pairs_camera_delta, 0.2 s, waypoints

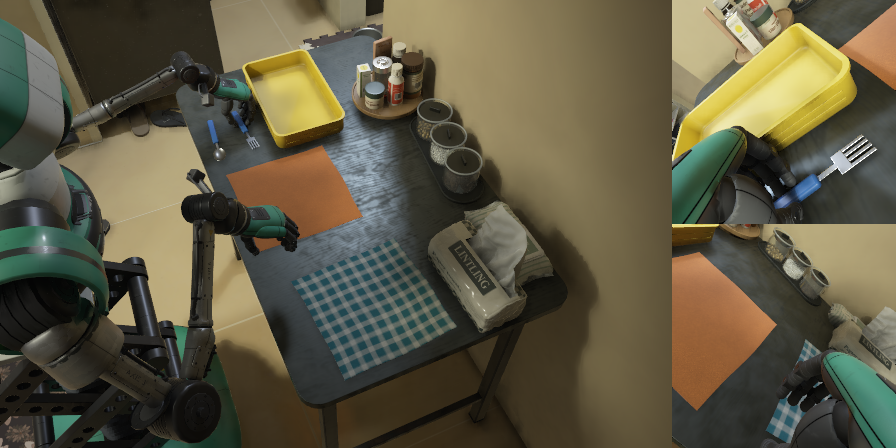R -135 39 1262, 2 62 79, 86 -41 30, 42, tips 15 18 124, 21 75 125, 4 76 125, -12 76 122, -28 78 109. L -242 -265 1623, 2 61 79, -91 34 -24, 14, tips 15 -30 124, 21 -60 125, 4 -57 126, -12 -57 122, -28 -59 109. Base. Camera 1127, -2 -61 -79

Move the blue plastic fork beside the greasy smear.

R: position x=+0 y=+0 z=+0 grip=-1 thumb thumb_x=+0 thumb_y=+0 thumb_z=+0 index index_x=+0 index_y=+0 index_z=+0 middle middle_x=+0 middle_y=+0 middle_z=+0 ring ring_x=+0 ring_y=+0 ring_z=+0 little little_x=+0 little_y=+0 little_z=+0 | L: position x=+0 y=-1 z=-1 grip=-1 thumb thumb_x=+0 thumb_y=+1 thumb_z=+0 index index_x=+0 index_y=+4 index_z=+0 middle middle_x=-1 middle_y=+0 middle_z=+0 ring ring_x=+0 ring_y=+5 ring_z=+0 little little_x=+0 little_y=+5 little_z=+0 | base forward=+0 left=+0 turn_left=+0.0
